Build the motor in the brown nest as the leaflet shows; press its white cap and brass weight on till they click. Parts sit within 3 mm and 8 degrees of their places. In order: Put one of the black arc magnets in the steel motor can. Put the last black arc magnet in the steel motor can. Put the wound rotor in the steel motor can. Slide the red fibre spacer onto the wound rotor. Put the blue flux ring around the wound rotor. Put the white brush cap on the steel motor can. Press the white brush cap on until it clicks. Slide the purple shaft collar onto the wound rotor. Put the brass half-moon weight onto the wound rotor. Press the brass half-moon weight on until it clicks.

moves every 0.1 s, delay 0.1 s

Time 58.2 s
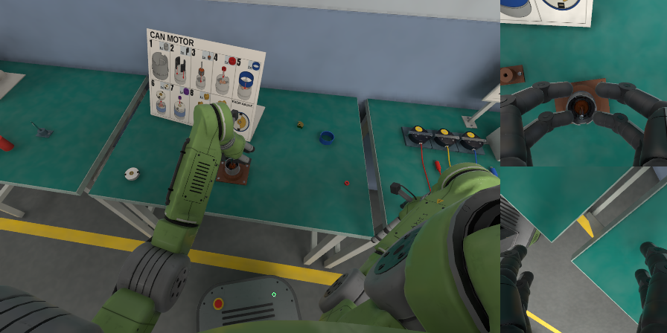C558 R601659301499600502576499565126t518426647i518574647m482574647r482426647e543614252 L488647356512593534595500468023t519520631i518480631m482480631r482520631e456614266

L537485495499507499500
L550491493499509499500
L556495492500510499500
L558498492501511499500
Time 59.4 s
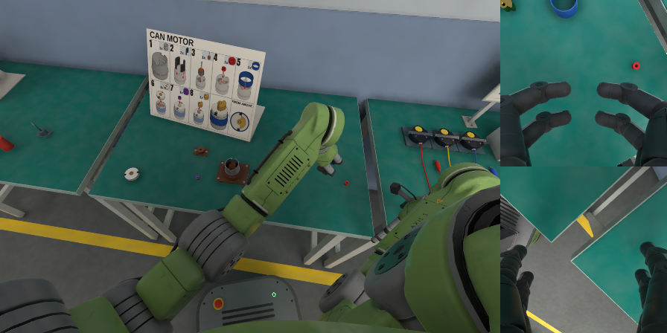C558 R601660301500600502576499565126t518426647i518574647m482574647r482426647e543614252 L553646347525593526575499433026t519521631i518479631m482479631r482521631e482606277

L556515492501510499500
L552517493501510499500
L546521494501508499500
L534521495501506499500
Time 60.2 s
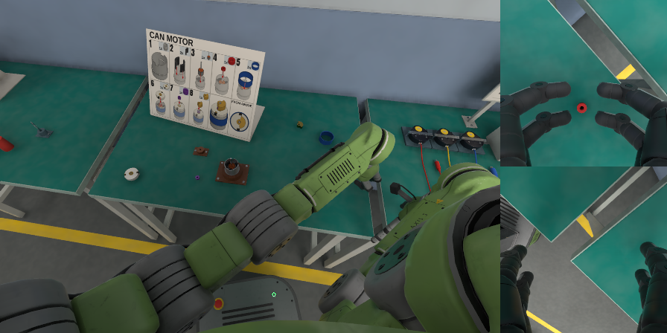C558 R601659301499600502576499565126t518426647i518574647m482574647r482426647e542614252 L583660343529593522561500421026t519521631i518479631m482479631r482521631e503598282

hold
hold
L499505500
L499511500
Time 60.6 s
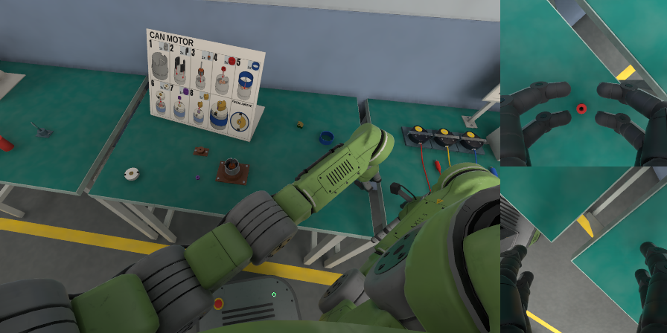C558 R601660301499600502576499565126t518426647i518574647m482574647r482426647e543614252 L583660343529593522561500421026t519521631i518479631m482479631r482521631e503598282

L499515500
L499516500
L498515500
L498511500
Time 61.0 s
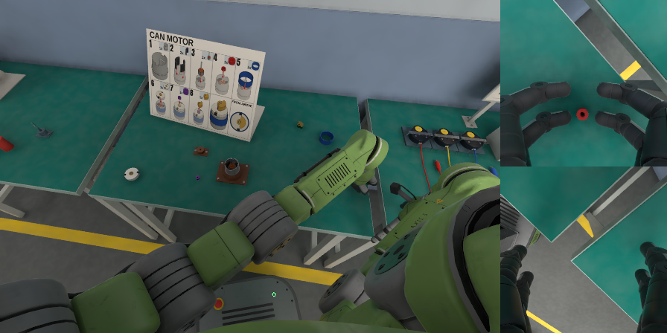C558 R601659301499600502576499565126t518426647i518574647m482574647r482426647e543614252 L583667343529593522561500421026t519521631i518479631m482479631r482521631e503599283

L499505499
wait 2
Lt500496500i500503500m500503500r500497500
Lt500494500i500505500m500505500r500495500
Li500505500
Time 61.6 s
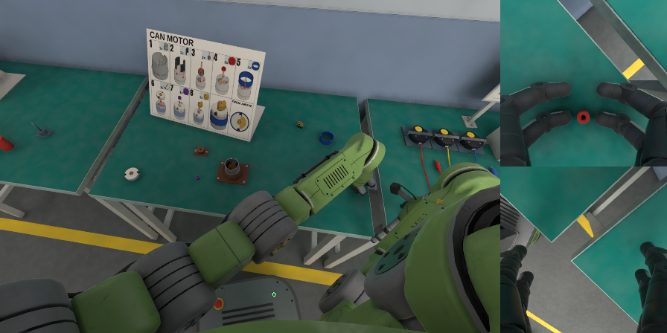C558 R601660301499600502576499565126t518426647i518574647m482574647r482426647e543614252 L583669344529593522561500421025t519520631i518479631m482479630r482521630e503600283

Li500505500m500505500r500495500
Lt500498500i500505500m500505500r500495500
Lt500498500i500505500
Lt500497500i500505500m500504501r500496501
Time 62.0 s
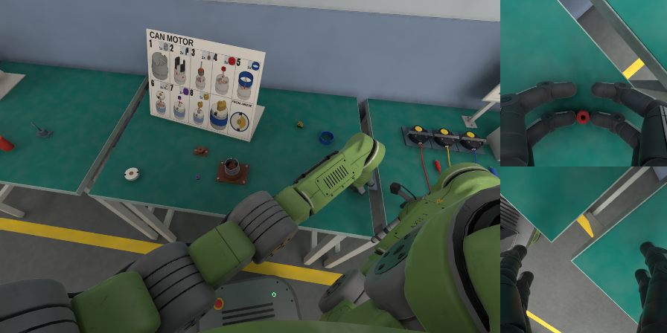C558 R601659301499600502576499565126t518426647i518574647m482574647r482426647e543614252 L583669344529593522561500421013t519515631i518485631m482485630r482515630e503600283

Lt500497500i500505500m500499501r500500501
Lt500496500i500505500
Lt500496500i500505500m500499500r500501500
Lt500496500i500505500
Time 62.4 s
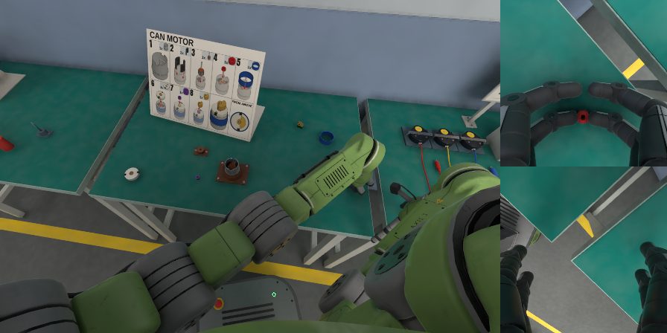C558 R601659301499600502576499565126t518426647i518574647m482574647r482426647e543614252 L583669344529593522561500421004t519511631i518491631m482486631r482513631e503600283

Lt500496500
Lt500496500
Lt500500499i500503498m500502500r500498500
Lt500500498i500504497m500503499r500497499
Lt500499498i500505497m500504499r500496499
hold
Li500504498
hold
L499499499
L499495499
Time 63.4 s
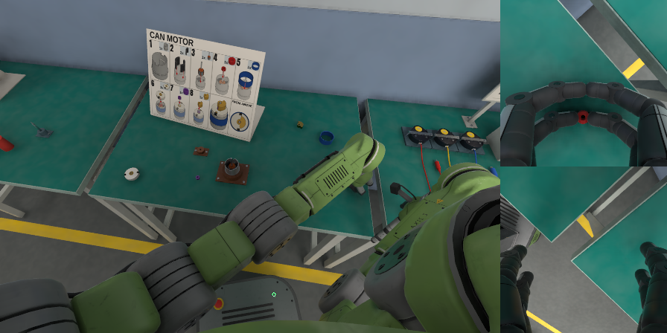C558 R601659301499600502576499565126t518426647i518574647m482574647r482426647e543614252 L583669344529593522561500421000t519508630i518496631m482487630r482512630e503600283

L499489499
L496481500
L490475500500498499500
L476469501500496500500
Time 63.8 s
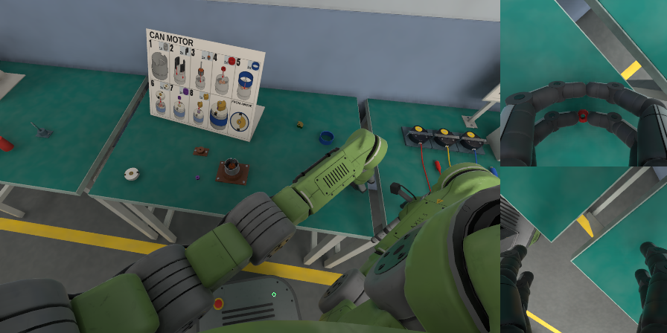C558 R601660301499600502576499565126t518426647i518574647m482574647r482426647e543614252 L582664344530593522561500421000t519508630i518496631m482488630r482512630e502600283

L462466503500494500500i500503498
L451469504500491500500
L446474505500490501500
L443479505500490501500
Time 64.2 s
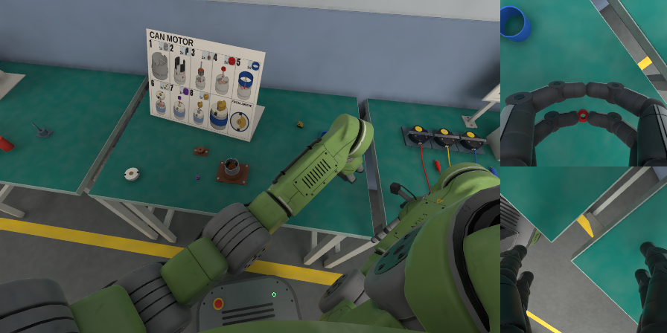C558 R601659301499600502576499565126t518426647i518574647m482574647r482426647e543614252 L566651345528592526568499427000t519508630i518496631m482488630r482512630e492604279

L442482506499490501500t500499499
L441485505499489501500
L440486506500489501500
L439489505500489501500
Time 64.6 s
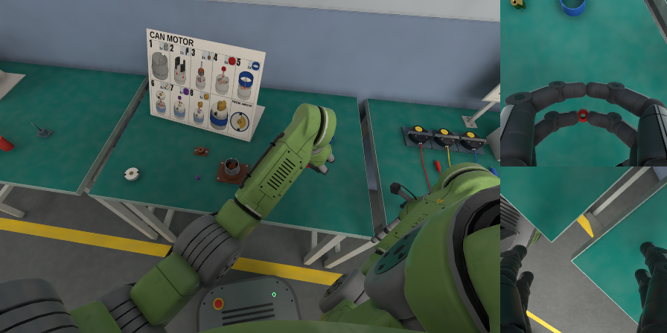C558 R601660301499600502576499565126t518426647i518574647m482574647r482426647e543614252 L543644348525592529578499438000t519508630i518496630m482488630r482512630e479608275

L439491506499489501500
L439492506499489501500e475499491
Re501502501 L439493506499489501500
L439495506500489501500
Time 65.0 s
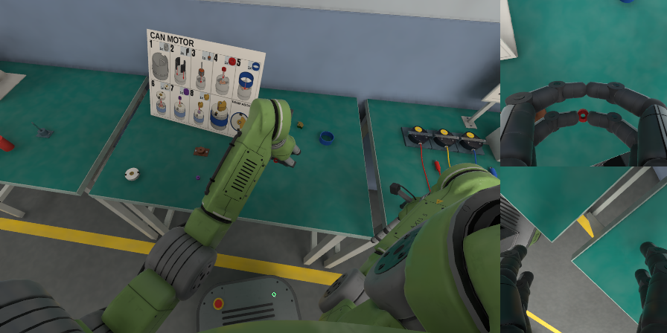C558 R601660301499600502576500565126t518426647i518574647m482574647r482426647e543614252 L518641351520593532587499450000t519509630i518496630m482488630r482512630e468612271

L439498505500489501500
L443499505500490501500
L450502504499491501500
L463504503499493501500i500502499
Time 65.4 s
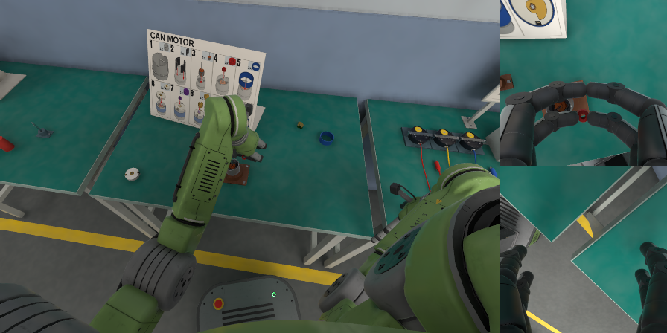C558 R601660301499600502576499565126t518426647i518574647m482574647r482426647e543615252 L494640354515593535593499463000t519509630i518496630m482488630r482512630e459613267

L477505502500495501500
L489504501i500502498
hold
L499500499
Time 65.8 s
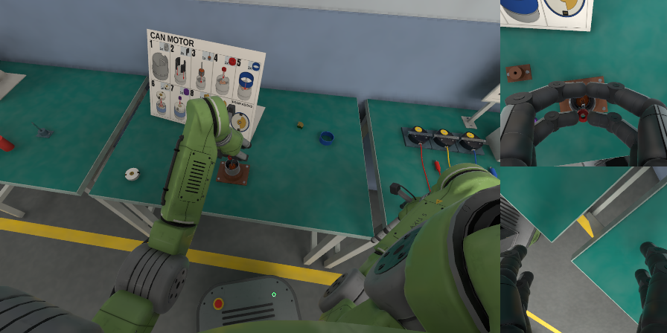C558 R601660301499600502576499565126t518426647i518574647m482574647r482426647e543615252 L486642355513593535595499468000t519508630i518496630m482488630r482512630e456614265

hold
L500500499
L501502502500500501500
L502506504
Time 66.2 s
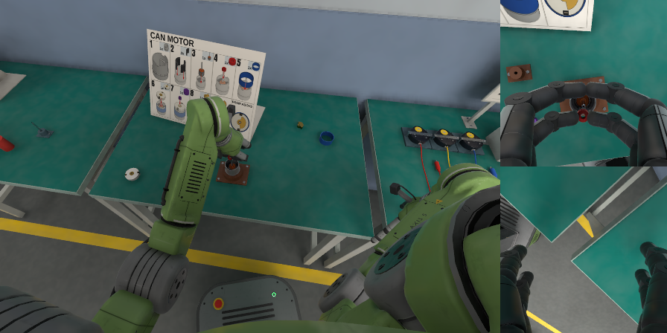C558 R601660301499600502576499565126t518426647i518574647m482574647r482426647e543615252 L486642355512593535595499468000t519508630i518495630m482488630r482512630e456614265

L502509503
L501510501
L500509500
L499510499
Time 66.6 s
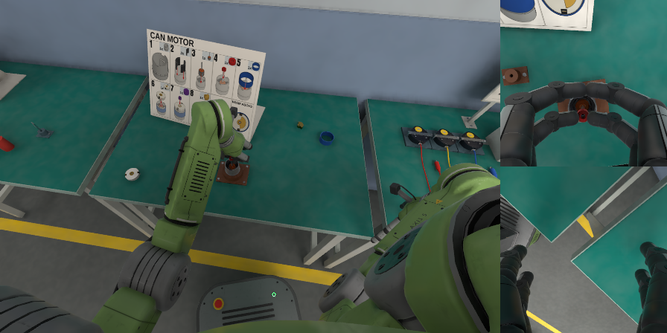C558 R601660301499600502576499565126t518426647i518574647m482574647r482426647e543615252 L487646356511593535595500468000t519508630i518495630m482488630r482512630e456615266

L499513499
L499514499
L499514499
L499512498
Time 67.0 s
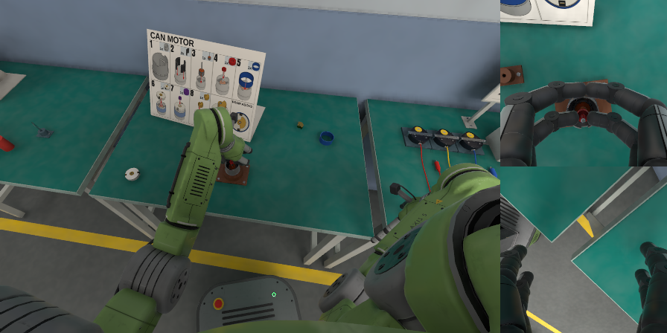C558 R601660301499600502576499565126t518426647i518574647m482574647r482426647e543615252 L487652356511593535595500468000t519508630i518495630m482488630r482512630e456617265

L500507498
L500503499
hold
L499499499
